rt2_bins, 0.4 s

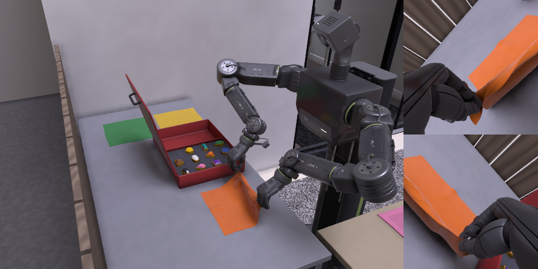R 422 -82 95, 1 0 -100, 99 14 1, 0, tips 13 32 105, 19 43 106, 3 40 105, -11 38 102, -23 39 92. L 421 137 95, 1 0 -100, -99 14 -1, 0, tips 11 -38 104, 18 -41 105, 4 -43 107, -11 -38 103, -23 -40 92. Base. Camera 978 946 951, -31 -80 -51, -93 37 -2

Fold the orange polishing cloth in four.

0 156 127 129 128 128 128 255 128 128 128 128 128 128 128 128 128 128 128 128 128 128 128 156 127 128 128 128 128 253 128 128 128 128 128 128 128 128 128 128 128 128 128 128 128 128 128 128
